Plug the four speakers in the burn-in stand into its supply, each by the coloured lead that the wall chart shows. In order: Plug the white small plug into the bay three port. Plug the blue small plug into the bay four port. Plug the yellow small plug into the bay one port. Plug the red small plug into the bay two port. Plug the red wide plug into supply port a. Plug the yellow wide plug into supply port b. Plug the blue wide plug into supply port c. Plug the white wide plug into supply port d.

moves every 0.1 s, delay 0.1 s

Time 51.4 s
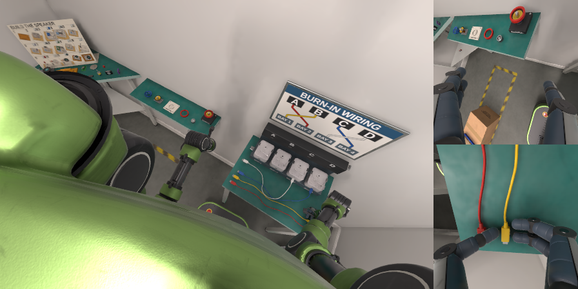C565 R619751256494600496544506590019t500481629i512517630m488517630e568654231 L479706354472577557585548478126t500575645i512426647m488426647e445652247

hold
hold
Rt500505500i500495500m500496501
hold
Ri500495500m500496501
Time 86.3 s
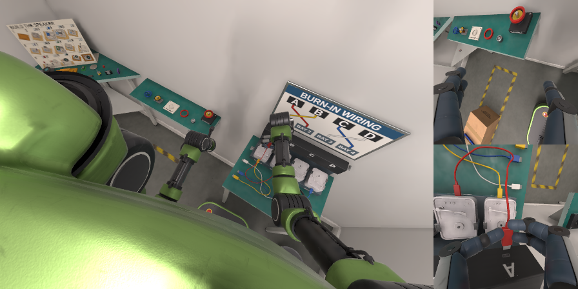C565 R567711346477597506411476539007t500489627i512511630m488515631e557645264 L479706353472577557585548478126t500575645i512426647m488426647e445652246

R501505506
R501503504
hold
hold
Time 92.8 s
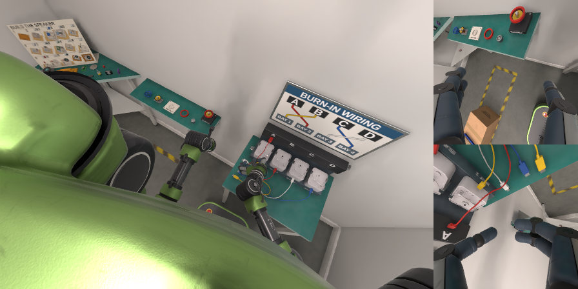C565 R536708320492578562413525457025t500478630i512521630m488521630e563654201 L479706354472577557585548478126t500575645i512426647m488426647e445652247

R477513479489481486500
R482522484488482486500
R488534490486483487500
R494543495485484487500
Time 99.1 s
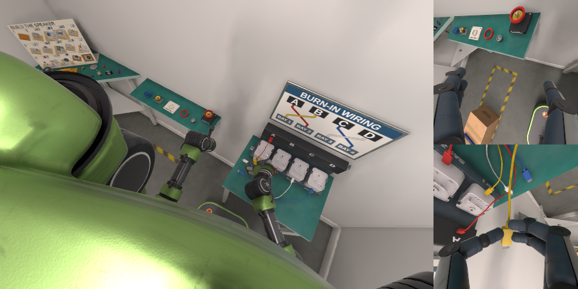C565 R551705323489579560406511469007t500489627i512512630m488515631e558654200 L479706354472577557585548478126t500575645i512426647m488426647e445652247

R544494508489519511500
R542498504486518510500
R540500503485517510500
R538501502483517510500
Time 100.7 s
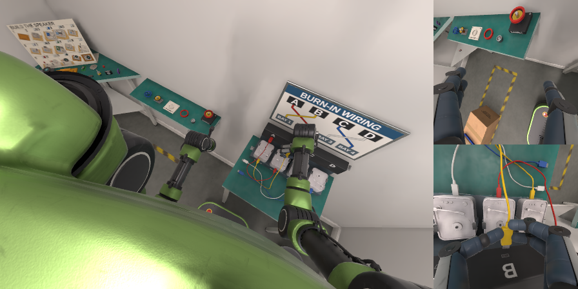C565 R589712333476597506411476539007t500489627i512512630m488515631e563650252 L479706354472577557585548478126t500575645i512426647m488426647e445652246

R501506506
hold
R500502502
hold
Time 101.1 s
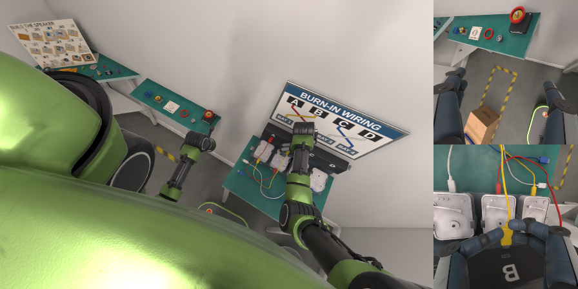C565 R590713334476597506411476539007t500489627i512512630m488515631e564649255 L479706354472577557585548478126t500575645i512426647m488426647e445652247

hold
hold
R500499499
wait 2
R503498503499499500500
R505498507497498500500
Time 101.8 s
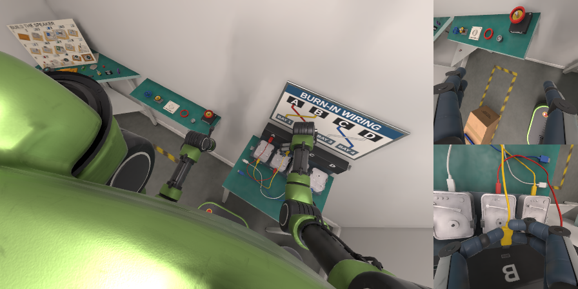C565 R590713335476597506411476539007t500489627i512512630m488515631e564649255 L479706354472577557585548478126t500575645i512426647m488426647e445652247

R507497509
R506498508498498500500
R505498508
R505498507
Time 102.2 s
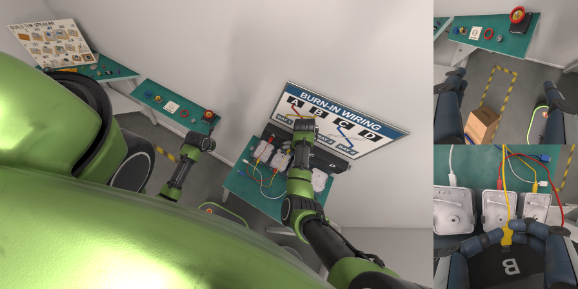C565 R592712338476597503410477538007t500489627i512512630m488515631e565647260 L479706354472577557585548478126t500575645i512426647m488426647e445652246

R505498507
R506497509
R507497511
R508497511
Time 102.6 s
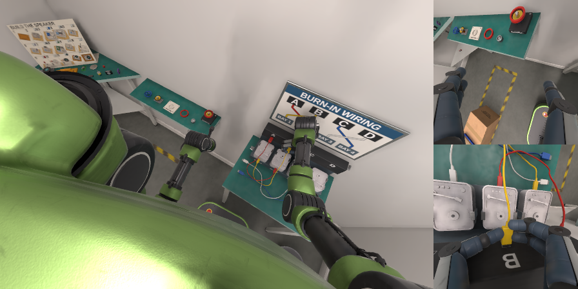C565 R593712340476597502410477538007t500489627i512512630m488515631e567645263 L479706354472577557585548478126t500575645i512426647m488426647e445652247

R508497511
hold
hold
hold
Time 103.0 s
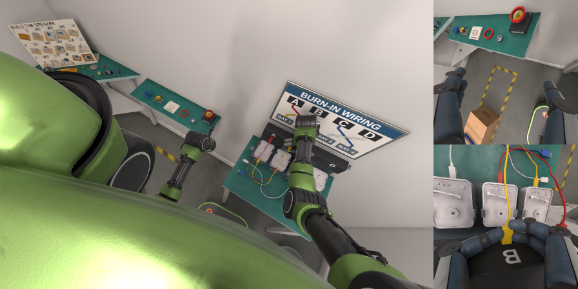C565 R595712341476597503411477538007t500489627i512512630m488515632e568644265 L479706354472577557585548478126t500575645i512426647m488426647e446652248

hold
hold
hold
hold
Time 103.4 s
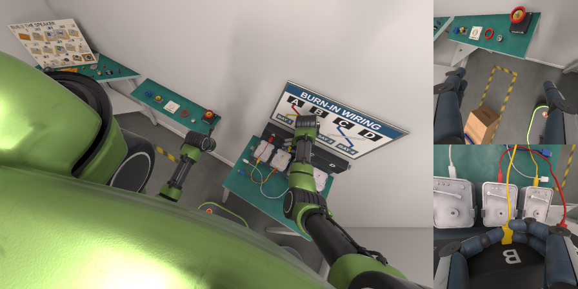C565 R594712341476597503411477538007t500489626i512512630m488515632e568645265 L479706354472577557585548478126t500575645i512426647m488426647e446652248

hold
R503498503
R501498499
R500498498
R499498497
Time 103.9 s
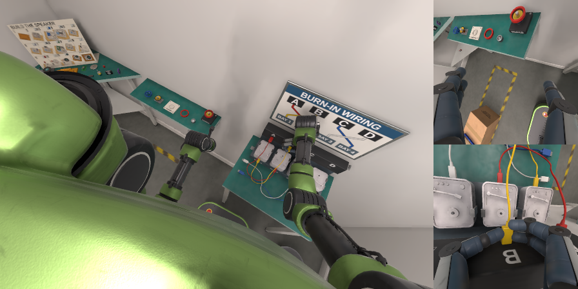C565 R594712340477597503410477538007t500489627i512512630m488515632e567645263 L479706354472577557585548478126t500575645i512426647m488426647e446652247

R499498497
hold
hold
hold
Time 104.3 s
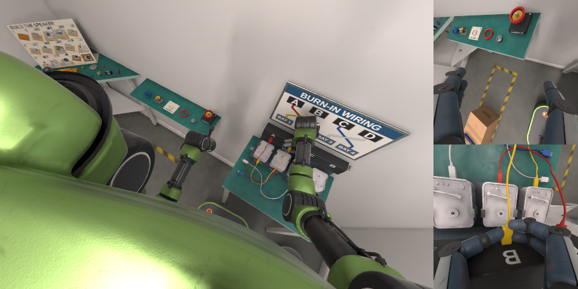C565 R593712339476597503410477538007t500489627i512512630m488515632e566646261 L479706353472577557585548478126t500575645i512426647m488426647e445652246

hold
R500499498
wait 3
Rt500511493i500490495m500487492
Rt500504497i500496497m500493495
Rt500494501i500504500m500501498
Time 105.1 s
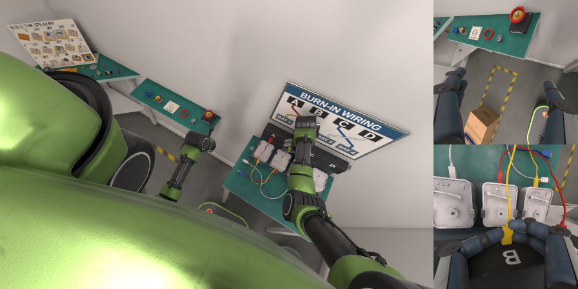C565 R593712339476597503410477538008t500489627i512512630m488515632e566645262 L479706353472577557585548478126t500575645i512426647m488426647e445652246

Rt500490503i500508501m500505499
Rt500490503i500509502m500505499
R500499499t500491502m500504499
Rt500494501i500503500m500502500
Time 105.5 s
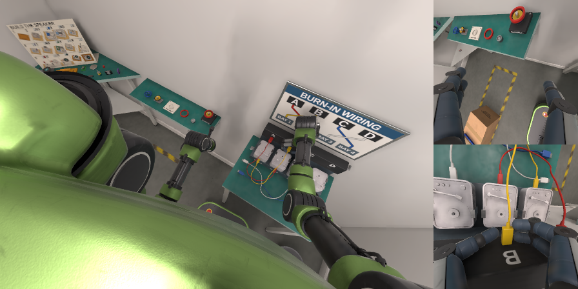C565 R593712339476597503410477538026t500477630i512521631m488521630e566645262 L479706354472577557585548478126t500575645i512426647m488426647e445652247

Rt500496501
Rt500498501
R500496498t500500501
R499492497500499500500t500501500m500499500
R496487496500497499500
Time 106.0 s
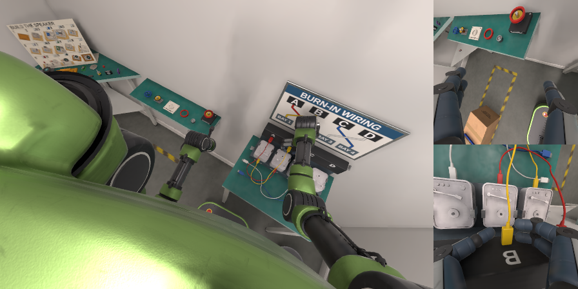C565 R593711339476597503410477538028t500475631i512521630m488521630e566646261 L479706354472577557585548478126t500575645i512426647m488426647e445652247

R488485494500493498500t500502499
R477485491500487496500t500502499
R467487489500483495500t500502499
R459491487500479494500
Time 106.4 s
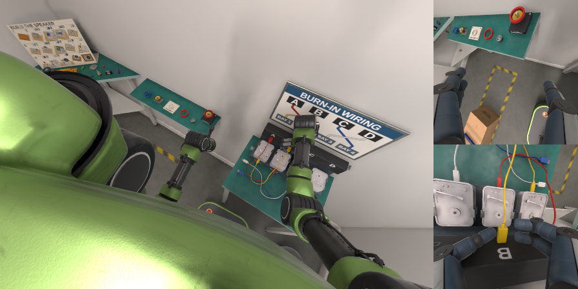C565 R587707337480598501406480527026t500477630i512521630m488520630e562648257 L479706354472577557585548478126t500575645i512426647m488426647e445652246

R455495488501477493500t500501500
R453499488502476493500
R453501489502475493500
R453502489502475493500
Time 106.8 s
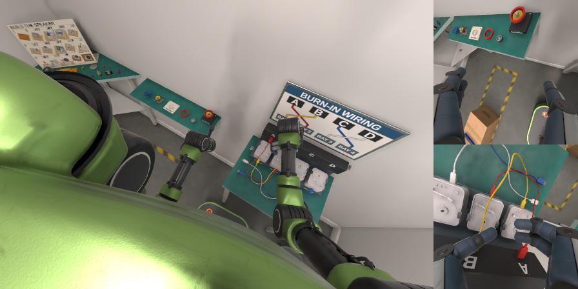C565 R575706334487599498401487504025t500478629i512521630m488520630e556652249 L479706354472577557585548478126t500575645i512426647m488426647e445652247

R453502489503475493500
R452502489504476494500
R452502489504476495500
R452502489504476495500
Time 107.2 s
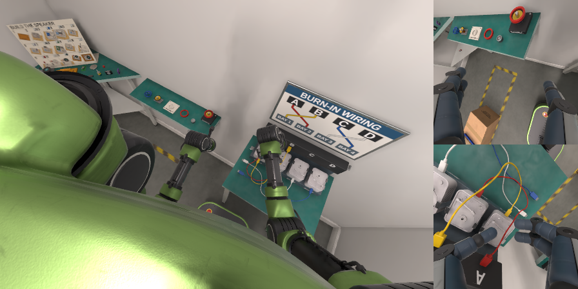C565 R559707331496600499403496476025t500478629i512521630m488520630e552654240 L479706354472577557585548478126t500575645i512426647m488426647e445652247

R453502488505476495500
R453502488505476495500
R454503489506476495500
R455506489506476496500
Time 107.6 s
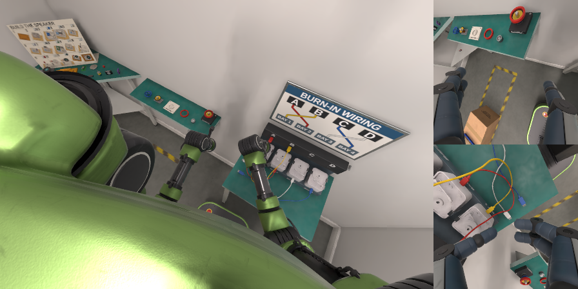C565 R544707327502600503413503450025t500478629i512521630m488520630e550655233 L479706354472577557585548478126t500575645i512426647m488426647e445652247

R460512490506476497500
R469525491506477497500
R479539494506479498500
R489554496505481498500
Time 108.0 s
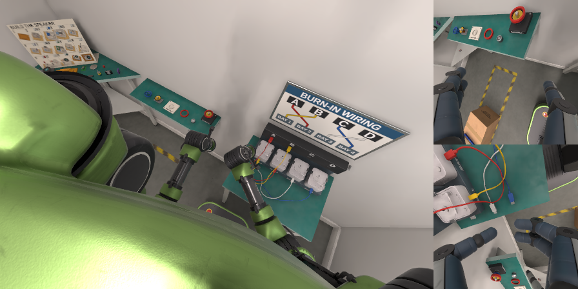C565 R531714325505599512432512428025t500478629i512521630m488520630e551656227 L479706354472577557585548478126t500575645i512426647m488426647e445652247

R497560496505483499500
R505559494505484499500
R512550490505487500500
R518537487504489500500
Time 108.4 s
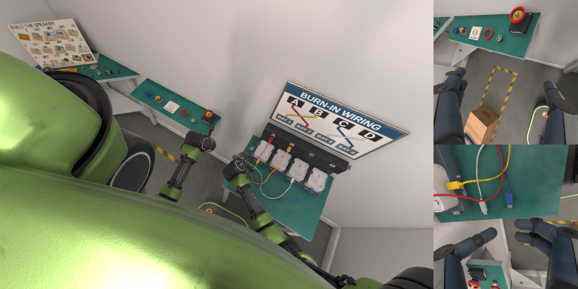C565 R530731324504598517446517418025t500478629i512521630m488520630e552656224 L479706354472577557585548478126t500575645i512426647m488426647e445652247

R520525485503492500500
R517514488502494500500
R512507491
R507503495
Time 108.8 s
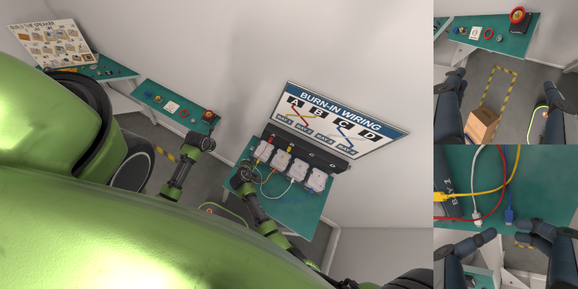C565 R536740320503598520454519413025t500478629i512521630m488520630e554656219 L479706354472577557585548478126t500575645i512426647m488426647e445652247

hold
R502501499
hold
hold
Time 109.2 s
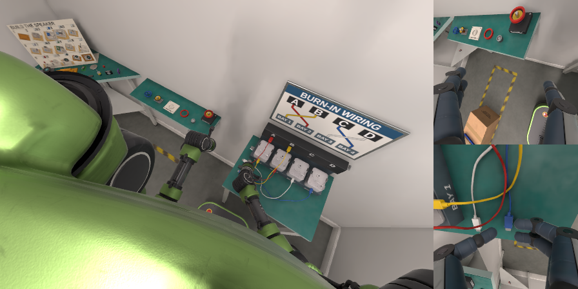C565 R538740319502598520454519413025t500478629i512521630m488520630e555656218 L479706354472577557585548478126t500575645i512426647m488426647e445652247

hold
R500504499497499499500
R499509500493497499500
R499516500489496498500
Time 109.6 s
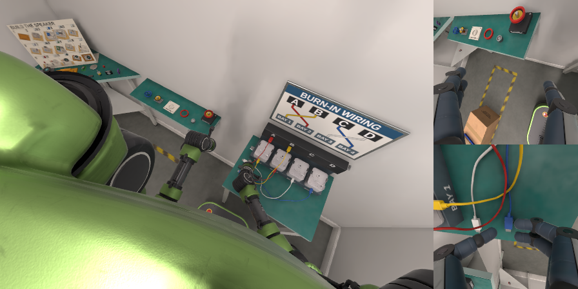C565 R537742320503598518455517412025t500478629i512521630m488520630e554656219 L479706354472577557585548478126t500575645i512426647m488426647e445652247

R499522501487496498500
R499523501489497498500
R499520500492498499500
R500514499
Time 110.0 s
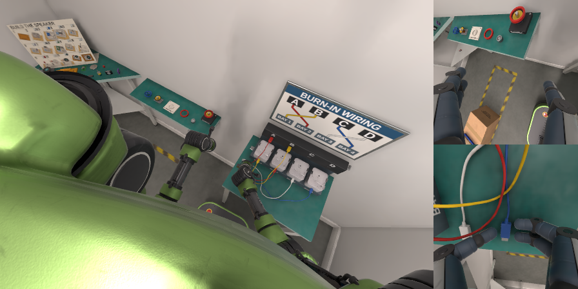C565 R537750319504600504459506409025t500478629i512521630m488520630e552656227 L479706354472577557585548478126t500575645i512426647m488426647e445652247

R500509499
R500505499
hold
Rm500501501
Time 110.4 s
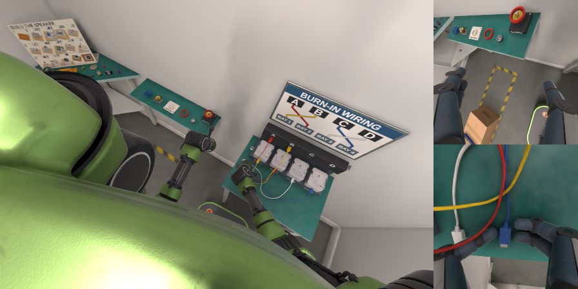C565 R537751320504600504459505409025t500478629i512521630m488520630e551656229 L479706354472577557585548478126t500575645i512426647m488426647e445652247

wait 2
Ri500499500
hold
Ri500499501
Rt500505500i500496501m500496501
Ri500495500
Rt500505500i500495500m500496501
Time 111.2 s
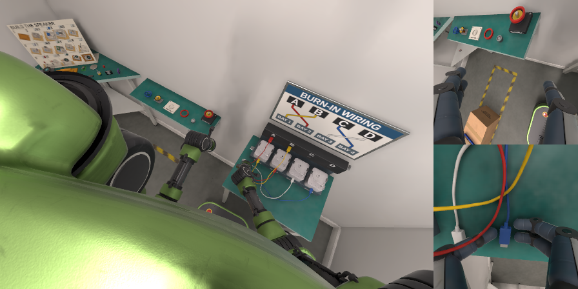C565 R537751320504600504459505409019t500482629i512518631m488518630e551656229 L479706354472577557585548478126t500575645i512426647m488426647e445652247

Rt500505500i500495500m500495500
Ri500495500
Rt500504500i500495500m500496500
Rt500499500i500495500m500501500
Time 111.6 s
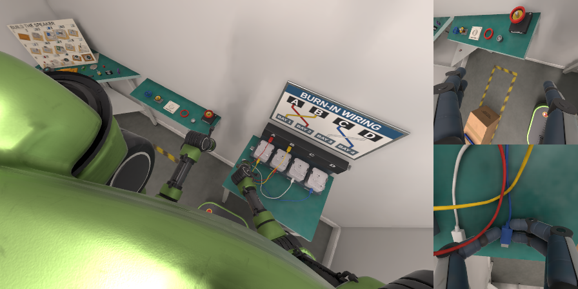C565 R537751320504600504459505409012t500485629i512513631m488515630e551656229 L479706354472577557585548478126t500575645i512426647m488426647e445652247

Rt500506497i500496498m500496498
Rt500512493i500492495m500491496
Rt500517489i500489493m500488494
Rt500515490
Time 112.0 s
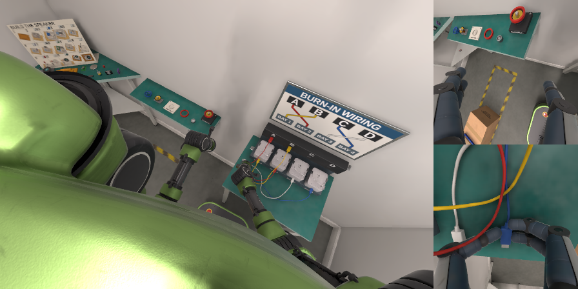C565 R537751320504600504459505409008t500487628i512511630m488514630e551656229 L479706354472577557585548478126t500575645i512426647m488426647e445652247

hold
R500500499t500513492
R500498499
R500493497501501500500
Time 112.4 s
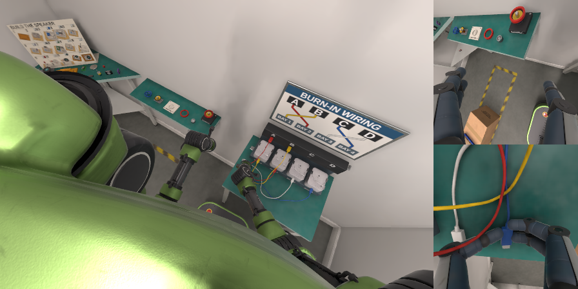C565 R537751320504600504459505409008t500488627i512511630m488515630e551656229 L479706354472577557585548478126t500575645i512426647m488426647e445652247

R499487493503502501500
R498481485506504502500
R496477475510508504500
R498477467514511505500
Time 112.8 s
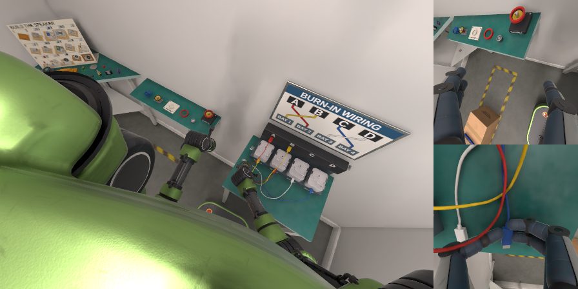C565 R537747317503600507456508410008t500488627i512511630m488515630e554656221 L479706354472577557585548478126t500575645i512426647m488426647e445652247

R502478463517514507500
R509480462519515508500
R515482463519515509500
R520483464519515509500
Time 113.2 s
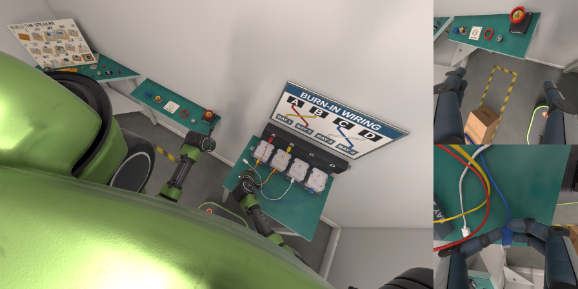C565 R538739305498596528440521423008t500488627i512511630m488515630e562654204 L479706354472577557585548478126t500575645i512426647m488426647e445652247

R524483466518516509500
R528481469518517508500
R534478472517518507500
R539474475516519506500
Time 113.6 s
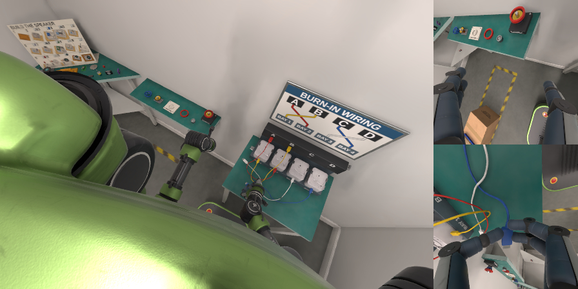C565 R547733295496588548425529440008t500488627i512511630m488515630e569649189 L479706354472577557585548478126t500575645i512426647m488426647e445652247

R544470476514520506500
R548468480511521505500
R551467486507523506500
R552467498502523507500
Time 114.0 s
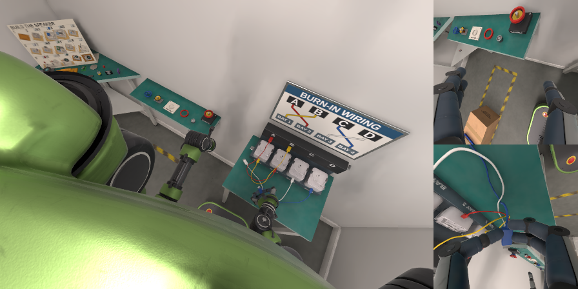C565 R560724289501581559413530461008t500488627i512511630m488515630e567643176 L479706354472577557585548478126t500575645i512426647m488426647e445652247

R551468511498523508500
R548470522494521510500
R546472528491520511500
R543474530489518513500
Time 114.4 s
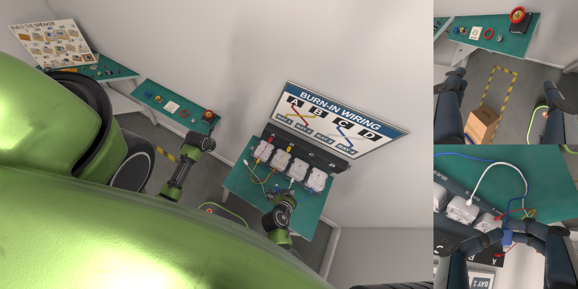C565 R577714292508583555403520484008t500488627i512511630m488515631e550646179 L479706354472577557585548478126t500575645i512426647m488426647e445652248

R540476529487517514500
R536480527486515515500
R534483526485514515500
R532489526485514515500
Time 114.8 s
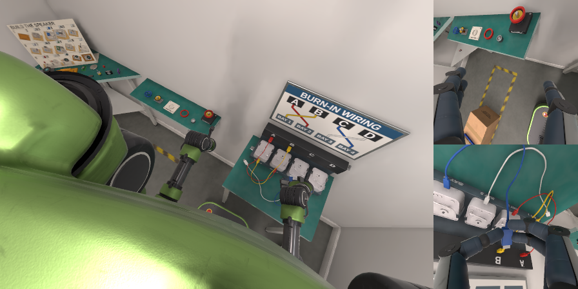C565 R590707301503591542400503501008t500489627i512511630m488515631e547653198 L479706354472577557585548478126t500575645i512426647m488426647e445652247

R530494526484514515500
R529499526484514514500
R529503525483514514500
R529506523484513514500
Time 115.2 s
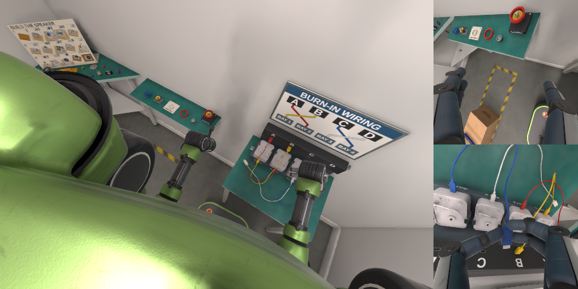C565 R600705309492596526402487518008t500489627i512511630m488515631e554656222 L479706354472577557585548478126t500575645i512426647m488426647e445652247

R529509520484513513500
R526511517486511511500
R521511515489509509500
R514510512492506506500
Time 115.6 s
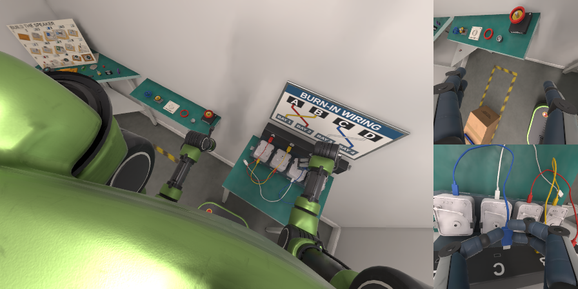C565 R609709316480598510409478534007t500489627i512511630m488515631e565653241 L479706354472577557585548478126t500575645i512426647m488426647e445652247

R508509511
R504507508
R501506506
R500504504
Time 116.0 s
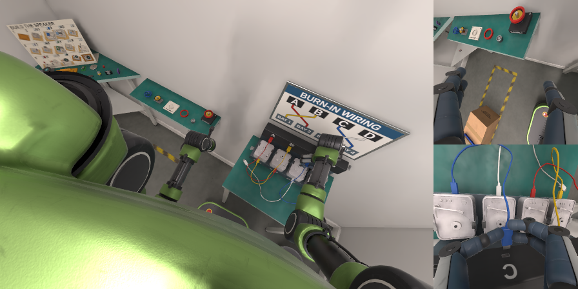C565 R612712320477597506411476539007t500489627i512511630m488515631e568651247 L479706354472577557585548478126t500575645i512426647m488426647e445652247

hold
hold
hold
hold
